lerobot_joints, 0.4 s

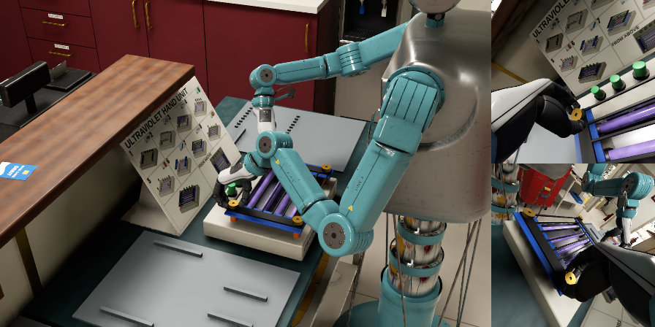R joints 57 18 -61 70 86 -78 -73, 460 -46 115, 0 0 -100, -37 93 0, 23, tips 15 28 123, 24 66 125, 6 66 124. L joints 16 22 -28 116 -1 -88 47, 459 204 116, 1 -1 -100, -96 -26 -1, 22, tips 15 -29 124, 24 -66 125, 6 -65 124. Torso joints 359. Base. Camera -67 1319 1070, 33 -76 -56, -92 -39 -2
{"right_j1.pos": 56.8, "right_j2.pos": 18.1, "right_j3.pos": -60.7, "right_j4.pos": 70.4, "right_j5.pos": 86.1, "right_j6.pos": -77.7, "right_j7.pos": -72.7, "right_grip.pos": 24, "right_thumb_x.pos": 15.5, "right_thumb_y.pos": 28.1, "right_thumb_z.pos": 123.5, "right_index_x.pos": 23.8, "right_index_y.pos": 66.0, "right_index_z.pos": 124.8, "right_middle_x.pos": 6.0, "right_middle_y.pos": 66.3, "right_middle_z.pos": 124.5, "left_j1.pos": 16.2, "left_j2.pos": 22.0, "left_j3.pos": -27.6, "left_j4.pos": 115.8, "left_j5.pos": -1.5, "left_j6.pos": -88.2, "left_j7.pos": 46.7, "left_grip.pos": 23, "left_thumb_x.pos": 15.1, "left_thumb_y.pos": -28.5, "left_thumb_z.pos": 123.9, "left_index_x.pos": 24.0, "left_index_y.pos": -65.8, "left_index_z.pos": 125.1, "left_middle_x.pos": 5.7, "left_middle_y.pos": -65.3, "left_middle_z.pos": 124.2, "t1.pos": 358.5, "forward.pos": 0.0, "left.pos": 0.0, "turn_left.pos": 0.0}

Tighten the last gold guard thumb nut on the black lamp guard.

{"right_j1.pos": 56.9, "right_j2.pos": 17.8, "right_j3.pos": -60.7, "right_j4.pos": 70.0, "right_j5.pos": 86.2, "right_j6.pos": -78.0, "right_j7.pos": -73.3, "right_grip.pos": 26, "right_thumb_x.pos": 15.4, "right_thumb_y.pos": 25.1, "right_thumb_z.pos": 124.5, "right_index_x.pos": 23.8, "right_index_y.pos": 65.8, "right_index_z.pos": 124.8, "right_middle_x.pos": 6.0, "right_middle_y.pos": 66.3, "right_middle_z.pos": 125.5, "left_j1.pos": 16.6, "left_j2.pos": 21.5, "left_j3.pos": -27.8, "left_j4.pos": 115.5, "left_j5.pos": -2.0, "left_j6.pos": -89.4, "left_j7.pos": 46.9, "left_grip.pos": 22, "left_thumb_x.pos": 15.7, "left_thumb_y.pos": -29.6, "left_thumb_z.pos": 123.7, "left_index_x.pos": 23.9, "left_index_y.pos": -65.4, "left_index_z.pos": 125.0, "left_middle_x.pos": 6.7, "left_middle_y.pos": -66.5, "left_middle_z.pos": 125.4, "t1.pos": 358.5, "forward.pos": 0.0, "left.pos": 0.0, "turn_left.pos": 0.0}
